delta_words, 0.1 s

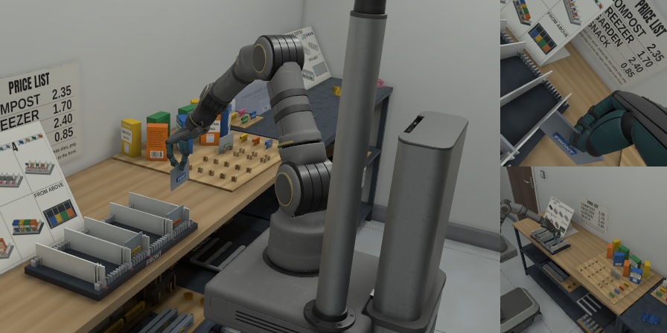R -149 590 1487, 7 100 -1, -90 6 42, 0, tips 13 32 105, 17 43 104, 5 43 103. Base. Camera 757, 2 36 93, 100 -6 0

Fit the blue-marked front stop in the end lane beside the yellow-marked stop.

R right 0 tipaway 0t500512496i500495498m500495497 B502546500
